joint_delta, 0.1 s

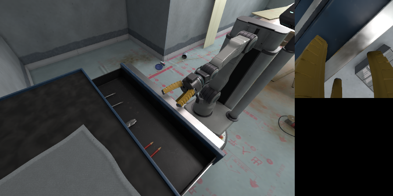R joints 0 -23 135 -11 30, 457 0 927, 98 0 -20, 10 87 49, 76. Torso joints 121. Camera 770 229 1372, -42 -51 -75, -79 62 2

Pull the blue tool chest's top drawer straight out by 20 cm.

R500473410709499499
